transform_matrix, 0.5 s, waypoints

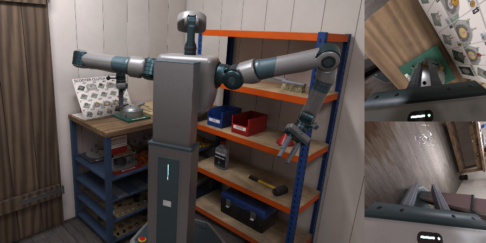R 16 -529 899, -64 30 -71, -31 74 60, 42. L 332 611 953, 0 0 -100, 74 68 0, 21. Base. Camera -1478 -582 1470, 89 36 -28, 38 -92 4
right matrix: -0.703 -0.309 -0.641 0.016 -0.602 0.739 0.304 -0.529 0.379 0.599 -0.705 0.899; gripper: 0.042
left matrix: -0.675 0.738 0.003 0.332 0.738 0.675 0.003 0.611 0.000 0.005 -1.000 0.953; gripper: 0.021
base: 0.000 0.000 0.000

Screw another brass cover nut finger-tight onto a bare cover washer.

right matrix: -0.702 -0.308 -0.642 0.016 -0.602 0.738 0.304 -0.529 0.380 0.600 -0.704 0.899; gripper: 0.043
left matrix: -0.676 0.737 0.002 0.332 0.737 0.676 0.004 0.611 0.001 0.004 -1.000 0.953; gripper: 0.000
